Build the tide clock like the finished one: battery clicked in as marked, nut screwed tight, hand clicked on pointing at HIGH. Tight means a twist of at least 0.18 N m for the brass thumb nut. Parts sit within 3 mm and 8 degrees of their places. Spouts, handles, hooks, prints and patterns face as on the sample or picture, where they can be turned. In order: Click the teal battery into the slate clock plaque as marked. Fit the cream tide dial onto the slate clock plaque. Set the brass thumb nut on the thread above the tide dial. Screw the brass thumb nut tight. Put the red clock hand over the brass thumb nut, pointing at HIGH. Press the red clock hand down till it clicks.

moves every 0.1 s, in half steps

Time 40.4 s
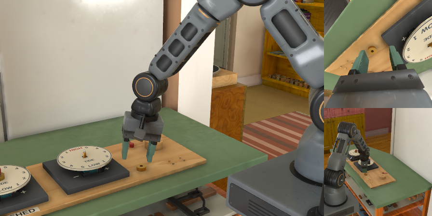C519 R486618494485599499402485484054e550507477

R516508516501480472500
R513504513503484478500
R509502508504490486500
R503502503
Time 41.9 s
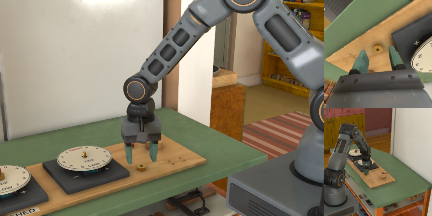C519 R488620497500600500403500474053e545511479

R502530499500500500496
R502526499
R500518500500500500496
R500510500
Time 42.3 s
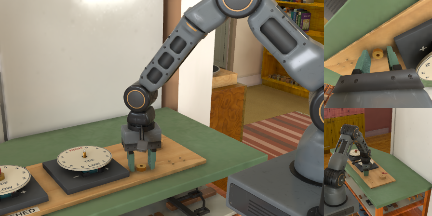C519 R488626497500600500403500474042e542514480

R500504500501500502496
hold
R500498500500500500496
hold
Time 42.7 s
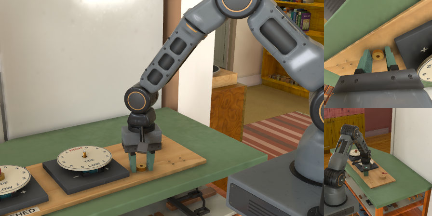C519 R488627497499600501403499474035e542514480

R500500500500500500496
hold
R501500502500500500496
hold
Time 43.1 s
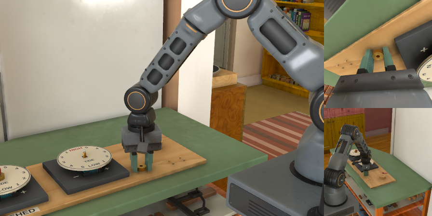C519 R488627497499600501403500474027e542514480

R500500500500500500496
hold
hold
R500500500500500500506
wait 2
R500486500
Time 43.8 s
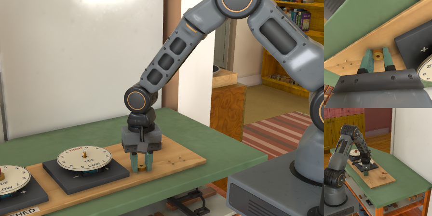C519 R488627497499600501403500474026e542514480

R496470499500496500500
R482450497500484500500
R467434496501470502500
R460430494501464504500
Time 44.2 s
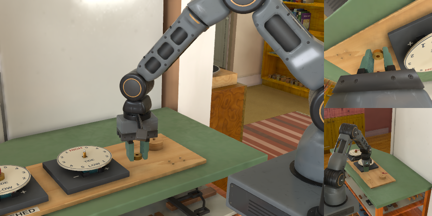C519 R484617496499600501407499463026e546510478

R454434494501462504500
R448446494501462502500
R441462492500462500500
R434482490499462498500
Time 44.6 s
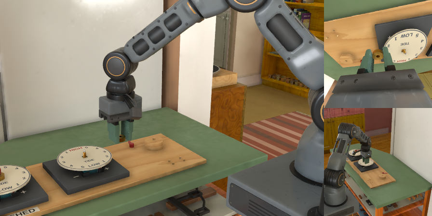C519 R473604495497600501422498438026e545511476

R427498490499462498500
R425510489499462498500
R427516488499464498500
R445516493500472500500
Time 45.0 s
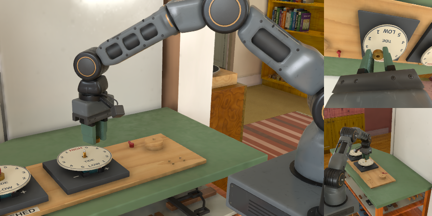C519 R457606492500600500443500418026e534523476

R465512497500478500500
R482504497500466500500
R495502497500444500500
R502500499501422502500
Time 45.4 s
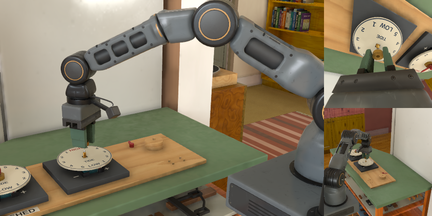C519 R452607491500600500469500405026e530528476

R503498501501406502500
R500498500500398500500
R500500500500396500500
R500500500500396500500
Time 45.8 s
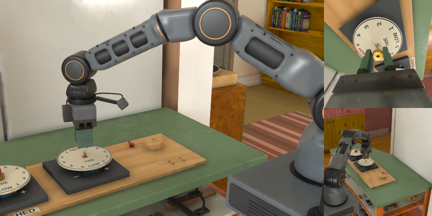C519 R452607491499600500542500409026e530528476

R500500500500394500500
R500500500500396500500
R502500499500396500500
R502498499500394500500
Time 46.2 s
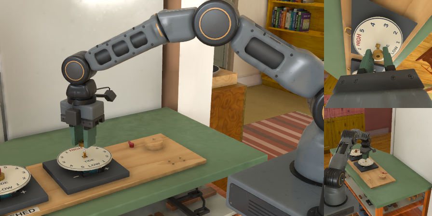C519 R452607491499600500594501466026e530528476

R500498500500394500500
R500500500500396500500
R501500502500396500500
R501500502500396500500
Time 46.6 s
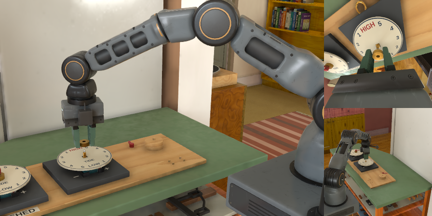C519 R452607491500600500590500544026e530528476

R500500500500398500500
R500500500498412501500
R500500500498434501500
R500500500500464500500
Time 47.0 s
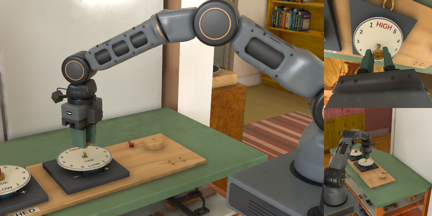C519 R452607491500600500545500589026e530528476

R500502500500486500500
hold
hold
hold
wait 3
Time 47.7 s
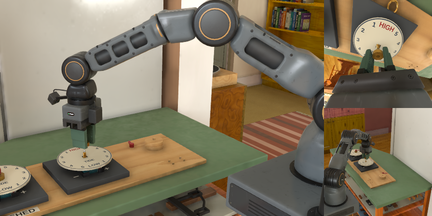C519 R452608491500600500539500592026e530528476

hold
R500510500
R501520502
R501526502
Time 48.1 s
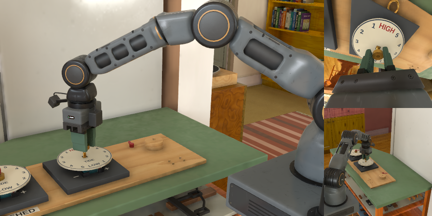C519 R452611492500600500539500592026e530529476

R500524500501500502500
R500522500
R500520500
R500512500
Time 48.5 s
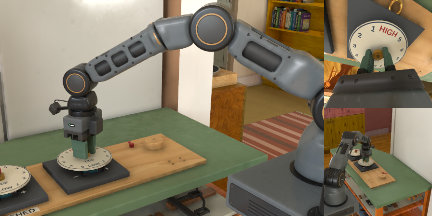C519 R452615491499600500539500592026e529531477

hold
hold
R500502500500528500500
R500502500500558500500
R501502502500584500500
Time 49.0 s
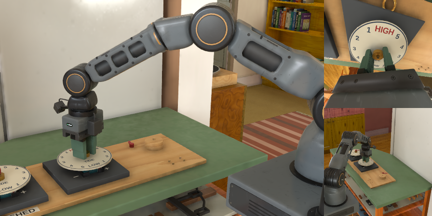C519 R452615491499600500552500585026e529531477

R501502502500602500500
R501502502500608500500
R501502502500610500500
R501502502500610500500
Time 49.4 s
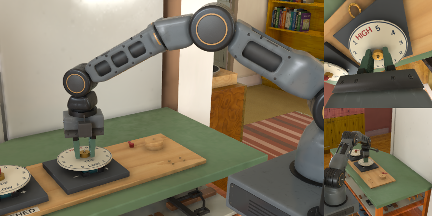C519 R452615491499600501599501517026e529531476

R503502501500612500500
R503502501500612500500
R503502501500610500500
R503502501500610500500
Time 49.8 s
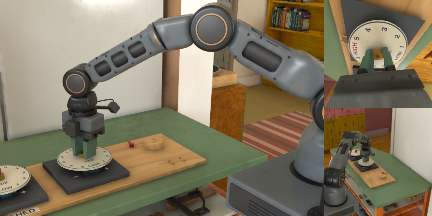C519 R452615491499600501579501438026e529531476

R503502501500610500500
R503502501500612500500
R502502499500612500500
R502502499500610500500
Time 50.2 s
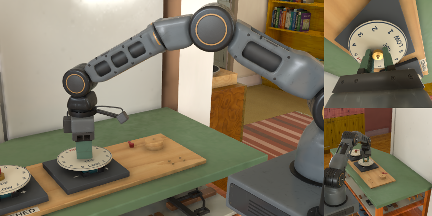C519 R452615491499600501507501400026e528531476

R502502499500610500500
R502502499500610500500
R502502499500612500500
R502502499500612500500
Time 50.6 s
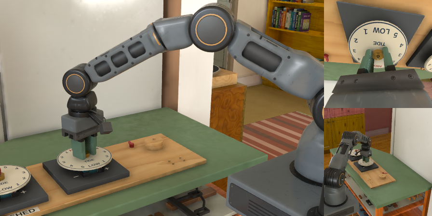C519 R452615491499600500431500427026e528531477

R502502499500610500500
R502502499500610500500
R502502499500610500500
R502502499500612500500
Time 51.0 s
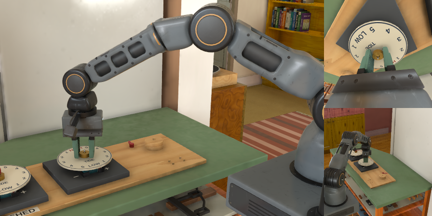C519 R452615491499600500400499502026e528531477

R502502499500610500500
R500502500500610500500
R500502500500612500500
R500500500500610500500
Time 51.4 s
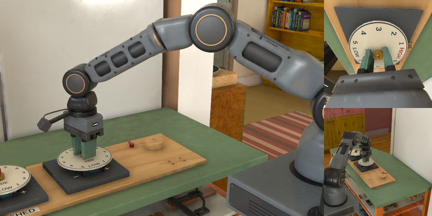C519 R452615491499600500434499575026e528531477

R500502500500606500510
R500500500500592500506
R500500500500566500500
R500500500500512500500
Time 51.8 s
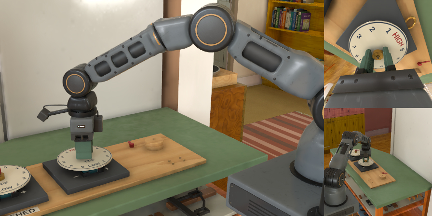C519 R452615491499600500495500600031e528531477

R500500500500458500500
R500500500500418500500
R500500500500398500500
R500498500500392500500
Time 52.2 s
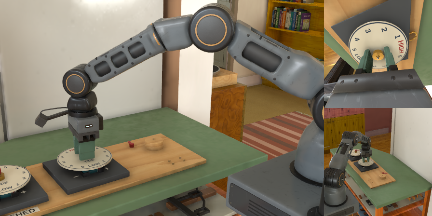C519 R452615491499600500446500584032e528531477

R500498500500392500500
R500500500500390500500
R500500500500390500500
R500500500500390500500
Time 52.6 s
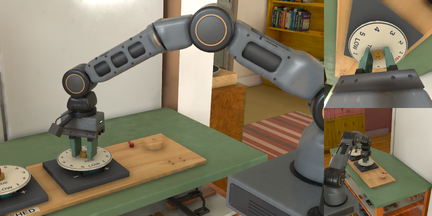C519 R452615491500600500401499517032e528531476

R500498500500390500500
R500498500500390500500
R501500502500390500500
R501500502500390500500
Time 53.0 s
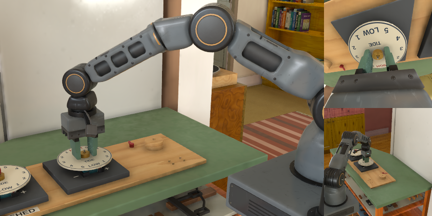C519 R452615491499600501421500438032e528531476

R500500500500390500500
R502500499500390500500
R502500499500390500500
R500498500500390500500
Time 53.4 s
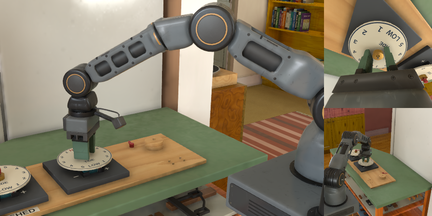C519 R452615491499600500493500400032e529531476

R500498500500390500500
R500500500500390500500
R500500500500390500500
R500500500500390500500
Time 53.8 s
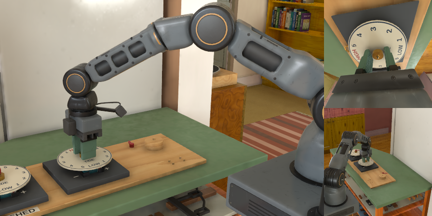C519 R452615491499600500561501421032e529531477

R500498500500392500500
R500498500500390500500
R500500500500390500500
R500500500500390500500
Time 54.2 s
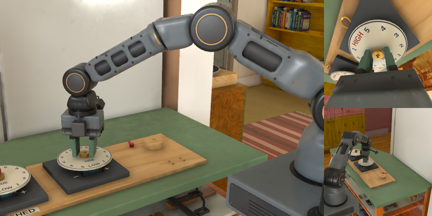C519 R452615491499600500600501503032e529531477

R500500500500390500500
R500500500501390502500
R500500500501394502496
R501498502500408500500
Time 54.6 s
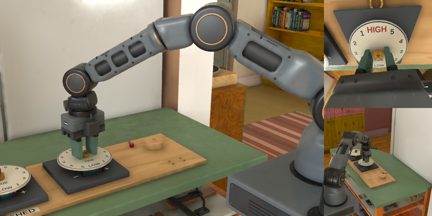C519 R452615491499600500573501568032e529531476

R501498502500430500500
R500500500500462500496
R500500500500488500500
R500500500500498500496
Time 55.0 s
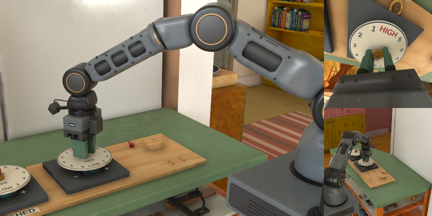C519 R452615491499600500538500593026e529531477

hold
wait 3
R500500500500528500500
R500500500500558500500
R500500500500584500500
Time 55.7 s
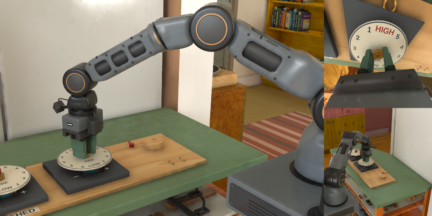C519 R452615492499600500556500583026e529531477

R500500500500600500500
R500500500500608500500
R500500500500610500500
R500500500500610500500
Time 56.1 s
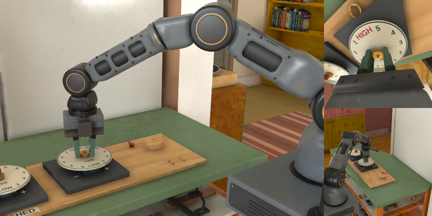C519 R452615492499600500598501517026e529531477

R500500500500610500500
R500500500500610500500
R500500500500610500500
R500500500500610500500
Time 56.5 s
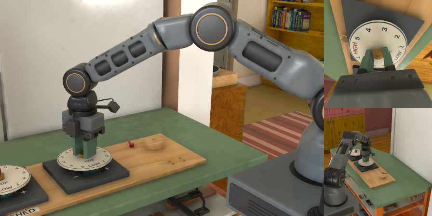C519 R452615492499600501579501439026e529531476

R500500500500608500500
R500500500500610500500
R500500500500610500500
R500500500500610500500
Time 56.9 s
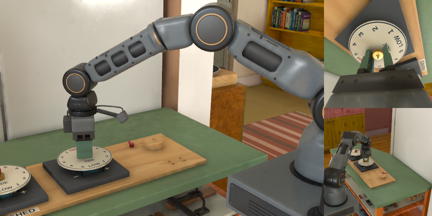C519 R452615491499600501508501400026e529531476

R500500500500610500500
R500500500500610500500
R500500500500610500500
R500500500500612500500
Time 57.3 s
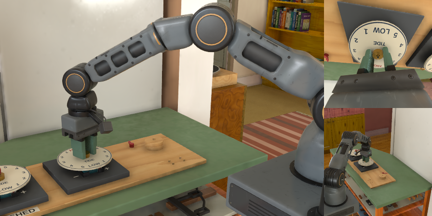C519 R452615491500600500432500427026e528531476

R500500500500610500500
R500500500500608500500
R500500500500610500500
R500500500500612500500
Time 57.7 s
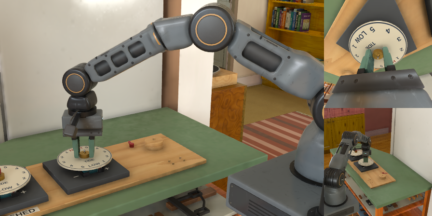C519 R452615491500600500400500491026e528531477

R500500500500610500500
R500500500500610500500
R500500500500610500500
R500500500500608500500
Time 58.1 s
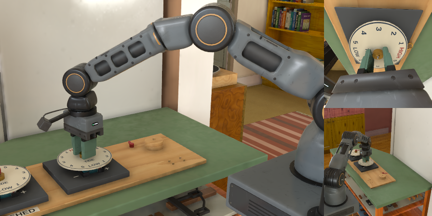C519 R452615491499600500434500575026e528531477

R500500500500606500510
R500500500500592500506
R500500500500566500500
R500500500500512500500
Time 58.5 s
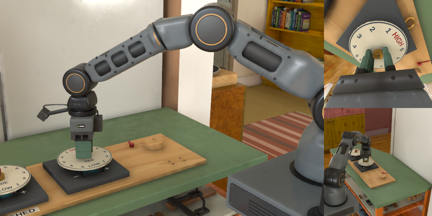C519 R452615491499600500495500600026e529531477

R500500500500458500500
R500500500500420500500
R502500499500398500500
R502500499500390500500
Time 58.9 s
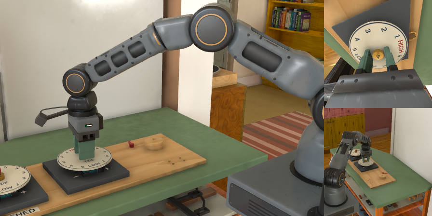C519 R452615491499600500446500584032e529531477

R500500500500390500500
R500500500500390500500
R501500502500390500500
R501500502500392500500
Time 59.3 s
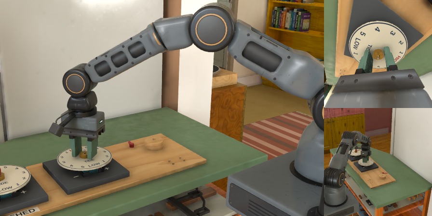C519 R452615491499600500401499516032e528531477

R500500500500392500500
R500500500500390500500
R500498500500390500500
R500498500500390500500
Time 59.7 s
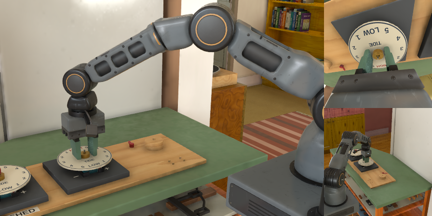C519 R452615491499600500421500439032e529531477

R500500500500390500500
R500500500500390500500
R500500500500390500500
R500500500500390500500
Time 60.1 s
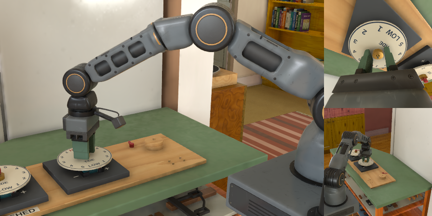C519 R452615491499600500493500400032e529531476

R500500500500390500500
R500500500500390500500
R500500500500390500500
R500500500500390500500
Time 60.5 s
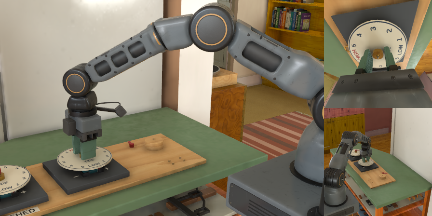C519 R452615491499600500569501428032e528531477

R500500500500390500500
R501500502500390500500
R501500502500390500500
R500500500500390500500
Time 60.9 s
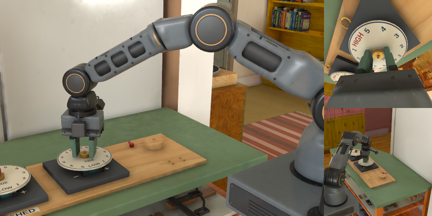C519 R452615492499600500600501502032e528531477

R500500500500390500500
R502500499500390500500
R502500499500394500496
R500498500501408502500
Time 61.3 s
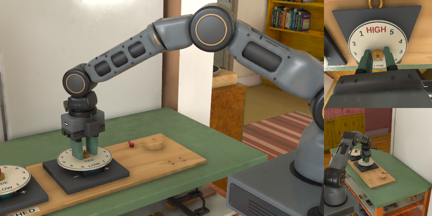C519 R453615491500600500566500575032e528531477

R500498500500430500500
R500500500500462500500
R500500500500486500500
R500500500500498500496
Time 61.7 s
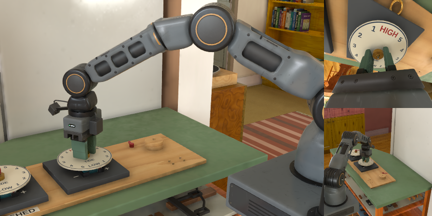C519 R452615491499600500537500593028e529531476

hold
R500500500500500500496
hold
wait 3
R500500500500528500508
